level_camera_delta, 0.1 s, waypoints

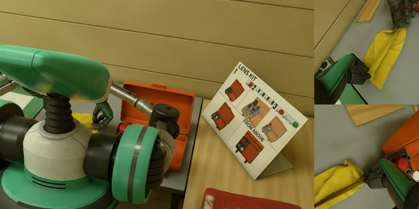R -220 910 1046, -55 82 -17, 79 57 23, 0, tips 14 44 124, 22 49 125, 6 50 126, -13 47 121, -28 49 110. L -420 916 1103, -8 99 -15, -67 -16 -73, 0, tips 14 -42 124, 21 -50 125, 5 -48 125, -13 -47 122, -27 -49 109. Base. Camera 950, 3 60 80, 100 -5 0

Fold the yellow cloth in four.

R508483512t506537478i496477488m499487492r500500500l500500500 L498481512500499500500t507461477i497524487m500511494r500500500l500499500 B499500500
